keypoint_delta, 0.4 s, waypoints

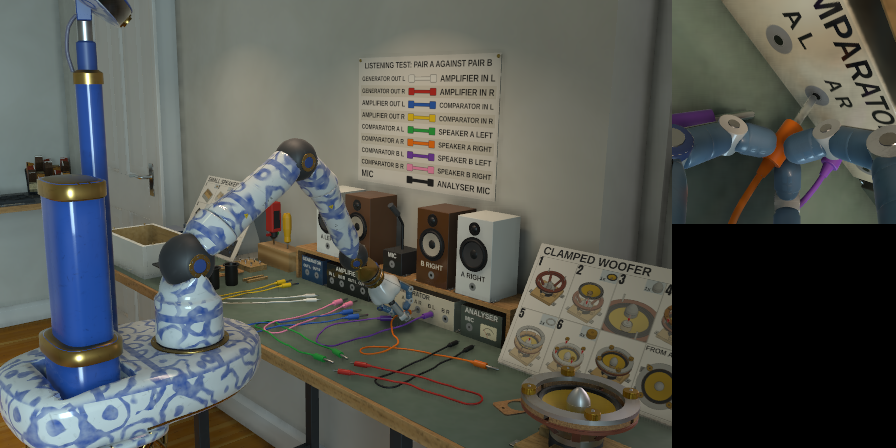R 189 611 1803, 58 72 39, 78 -34 -53, 10, tips 0 -14 133, 8 4 130, -12 10 134. Base. Camera 642, 0 20 98, 100 0 0

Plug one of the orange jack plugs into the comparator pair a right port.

R506499507510497493494504503t500504497i500501499m504495497 B500500500
